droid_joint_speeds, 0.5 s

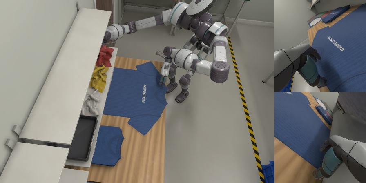R joints 81 48 -25 89 60 -74 -27, 873 -418 834, 18 -19 -96, 77 64 1, 80, tips 22 8 153, 30 108 154, 6 108 154. L joints 139 34 -111 133 63 -100 137, 591 81 832, 1 0 -100, -79 -61 -1, 80, tips 21 -8 153, 30 -109 155, 6 -108 154. Torso joints 291. Base. Camera 1596 662 2194, -45 -38 -81, -71 70 7

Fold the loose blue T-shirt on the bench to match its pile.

[0.12, -0.17, -0.07, -0.25, -0.07, 0.08, -0.08, 0.32, 0.000, 0.000, 0.000, 0.000, 0.000, 0.000, 0.000, 0.000, 0.000, -0.04, -0.01, -0.02, -0.01, -0.04, 0.01, 0.01, 0.32, 0.000, 0.000, 0.000, 0.000, 0.000, 0.000, 0.000, 0.000, 0.000, 0.000, 0.000, 0.000, 0.000]
